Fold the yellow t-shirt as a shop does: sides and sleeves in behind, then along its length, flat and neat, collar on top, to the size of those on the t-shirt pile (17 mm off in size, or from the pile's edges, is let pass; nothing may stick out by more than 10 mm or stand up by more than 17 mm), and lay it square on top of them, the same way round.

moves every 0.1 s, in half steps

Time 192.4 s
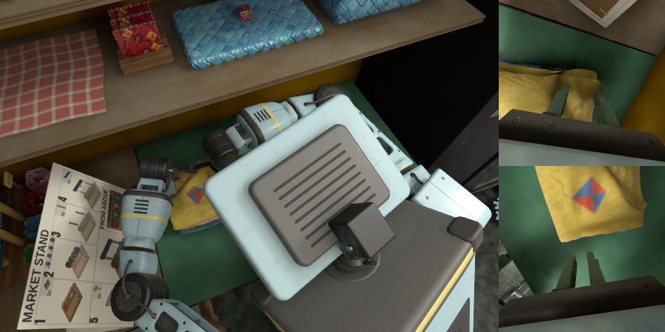C559 R475708355498600506464494593020e546657387 L427725367489595529466469589045e434683275

hold
L501500498
L501496498
L501488498
L500478500
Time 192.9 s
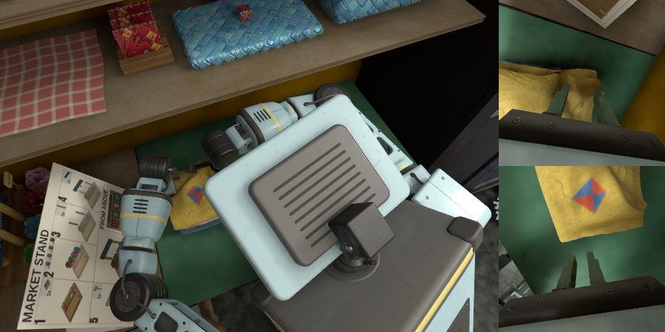C559 R475708355498600506464494593020e546657387 L427723367489595528466470589045e433682275

L500470500498500499500
L501464498497500498500
L501460483494500498500
L499458469492500497500
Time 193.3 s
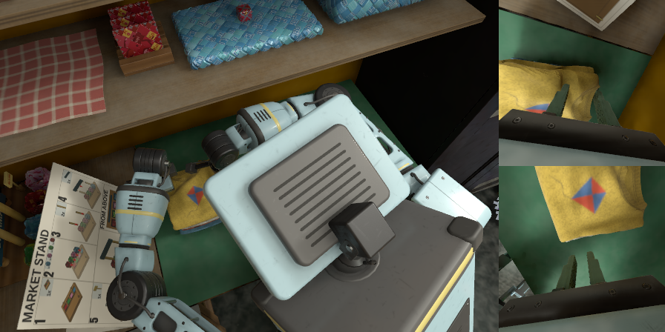C559 R475708355498600506464494593020e546657387 L427715365490596525465473590045e433678275

L500464457491500495500
L504476450490500497500
L504484445488500496500
L504490445488500496500
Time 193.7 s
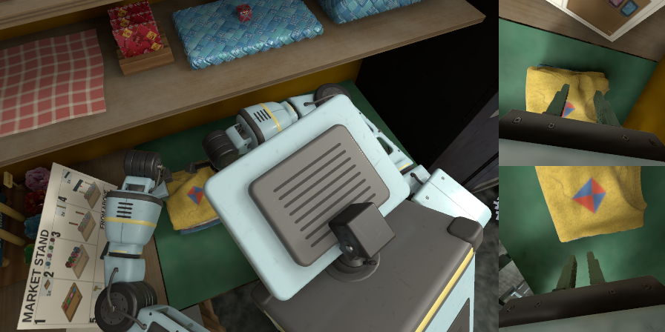C559 R475708355498600506464494593020e546657387 L427710354493598518465481592045e430675270

L506496446491500495500
L508498451491500495500
L505498464492500497500
L504498478494500498500
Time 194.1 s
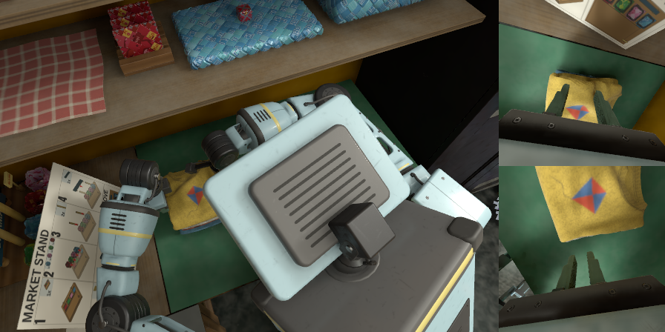C559 R475708355498600506464494593020e546657387 L428709344495599512464487592045e427675263

L501500488
hold
hold
hold
R496500505502500501500 L500502500500500500496
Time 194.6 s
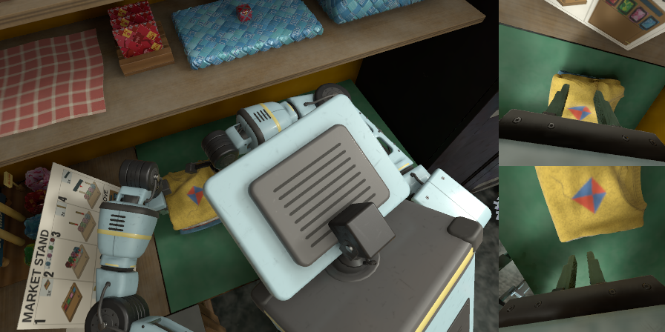C559 R475708355498600506464494593020e546657387 L429709343496599511464488593045e427675263

R493500509503500502500 L500504497
R487500517506500502500 L499506489498500499496
R479502527509500502500 L498508483497500498500
R472504536510500503500 L497512480496500499496
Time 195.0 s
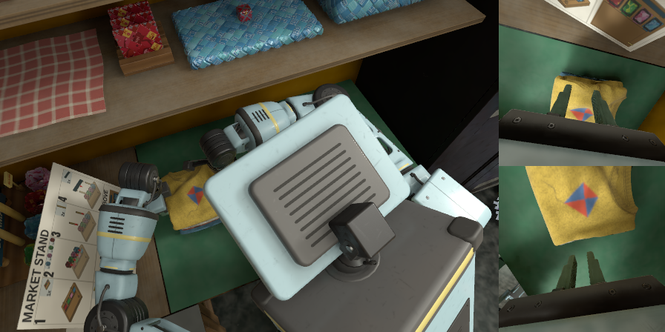C559 R472708359496599510464489593020e545657386 L428711341496599510464490593038e426676261

R468506541512500504500 L497518478494500498500
R467508546512500504500 L499520479494500498496
R466510547512500504500 L499522479494500498500
R465514546512500507500e489500491 L500522480494500498496
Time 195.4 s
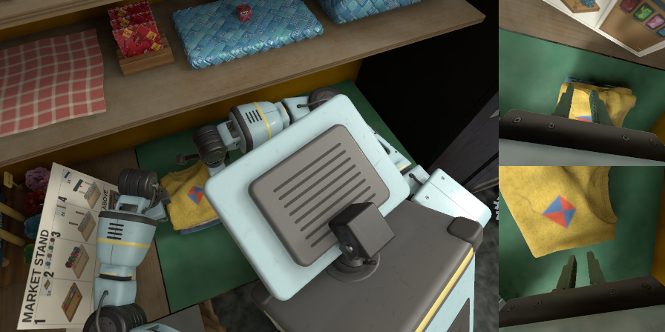C559 R465710368494598519465480591020e542658384 L428715337498600506464494593030e425678258

R467516546512500507500 L501524483494500498500
R469518547514500505500 L502526484494500498496
R469524544514500505500 L501528486494500498500
R473528538512500504500 L501530488
